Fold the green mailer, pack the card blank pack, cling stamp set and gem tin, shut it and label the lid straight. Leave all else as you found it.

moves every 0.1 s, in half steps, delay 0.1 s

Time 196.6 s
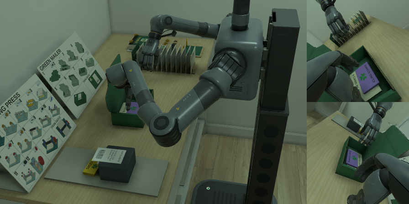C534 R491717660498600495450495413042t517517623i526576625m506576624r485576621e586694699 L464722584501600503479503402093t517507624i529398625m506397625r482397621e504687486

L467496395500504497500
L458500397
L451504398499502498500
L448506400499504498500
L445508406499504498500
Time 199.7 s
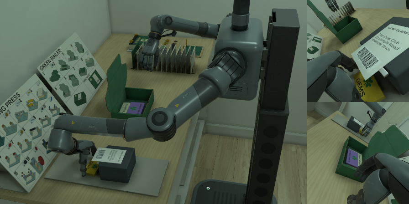C534 R491717660498600495450495413042t517517623i526576625m506576624r485576621e586694699 L427745515509600500472503404094t517509623i528402626m506397625r482397621e499684491

L500510500
L501510502
L501510502
L502510499
L500500500
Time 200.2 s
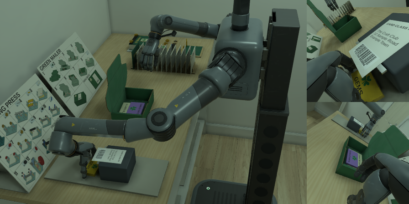C534 R491717661498600495450495413042t517517623i526576625m506576624r485576621e586694699 L427747515509600501471503404094t517509623i528402626m506396624r482397621e498685492

Lm500501500
Lt499500500
hold
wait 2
L502498499t500494501i500498499m500503500r500503500
L502496499t500491501i500501499m500506500r501506500
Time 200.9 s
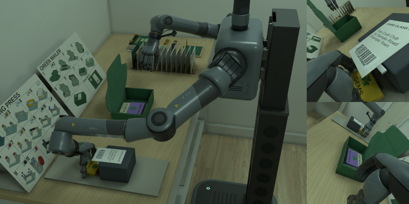C534 R491717661498600495450495413042t517517623i526576625m506576624r485576621e586694699 L427747515509600500471503404094t517510623i528402626m506397624r482397621e498685492

Li500500499m500506500
Lt500495500i500498498m500506500r501506500
Lt500501500i501494498m500506500r501506500
Lt500501500i501492498m500506500r501506500
Lm500505500r501506500
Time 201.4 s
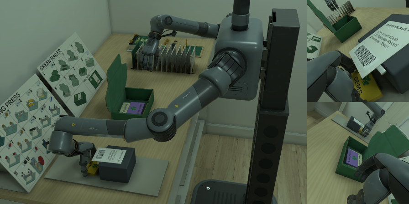C534 R491717661498600495450495413042t517517623i526576625m506576624r485576621e586694699 L428747515509600500471503404081t517502623i528404627m506406624r483407621e499685491

Lt500498500m500500501r500500501
Lt500492501i500501500m500501500r500498500
Lt501486502i500506502m500502500
Lt501484501i500507502m500505500
Lt500488501m500507500
